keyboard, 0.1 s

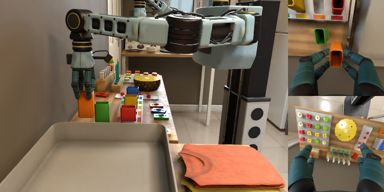R -24 82 1388, 0 100 0, 16 0 -99, 112, tips 19 -66 131, 19 66 131, -19 66 131, -19 -66 131. L -186 230 780, 0 100 0, 3 0 -100, 27, tips 19 22 130, 19 -21 131, -19 -21 131, -19 22 131. Base. Camera 367, 0 29 96, 100 -1 0

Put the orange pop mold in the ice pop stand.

L> d20 r11 w9 x15
